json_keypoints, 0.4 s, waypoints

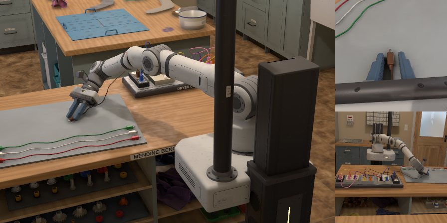R 634 452 23, -49 66 -57, 81 59 -1, 26. Base. Camera -1238 728 937, 85 -30 -44, -35 -94 -2
{"arm": {"points": [692.7, 372.5, 91.0, 615.3, 438.5, 23.2, 652.6, 465.8, 23.0]}, "base": [0.0, 0.0, 0.000]}

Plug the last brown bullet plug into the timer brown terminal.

{"arm": {"points": [692.6, 373.7, 90.4, 625.9, 446.1, 21.1, 642.1, 458.1, 21.0]}, "base": [0.3, 0.0, 0.000]}
